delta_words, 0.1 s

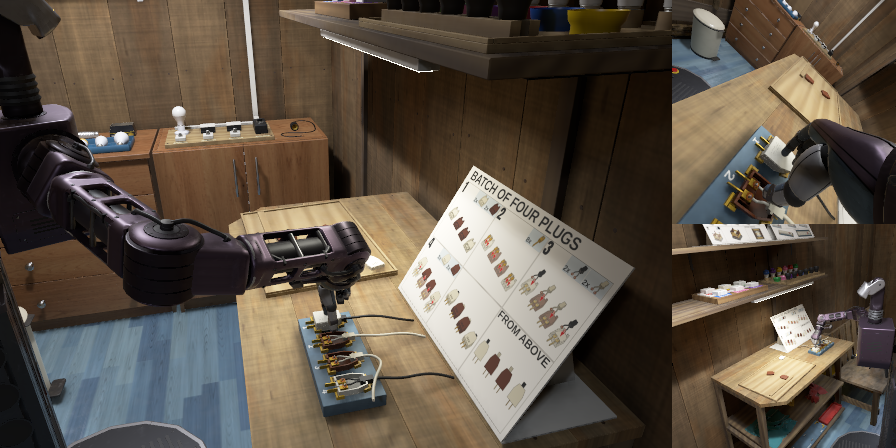R -23 530 741, 3 100 -6, -23 7 97, 26, tips 12 12 105, 12 65 105, 6 37 62, -9 34 55, -18 33 50. Base. Camera 587, -1 42 91, 100 2 0

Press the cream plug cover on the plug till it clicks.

R down 7 near 2 tipnear 1 open 1t500501500i500501501m500500499r500500500l500500500 B500500500
